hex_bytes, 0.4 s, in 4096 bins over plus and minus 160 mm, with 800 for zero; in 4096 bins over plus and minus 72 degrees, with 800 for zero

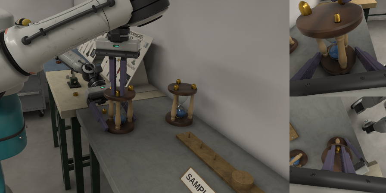R -74 297 756, 0 100 0, -99 0 14, 17. L -71 434 795, 54 50 -68, -78 0 -62, 109. Base. Camera 453, 2 38 92, 100 -4 0

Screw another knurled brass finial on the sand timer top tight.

8007FF804802800D7DFFF800800800800800800380800800800
